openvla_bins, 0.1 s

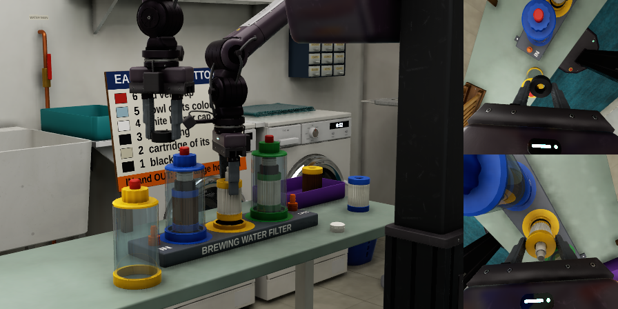R -6 69 1536, 1 99 16, -27 -16 95, 60. L -127 -41 1300, 1 99 16, 94 5 -34, 42. Base. Camera 1218, 0 -99 -16

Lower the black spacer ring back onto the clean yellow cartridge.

128 128 128 128 128 128 164 128 128 128 128 128 128 75 128 128 128
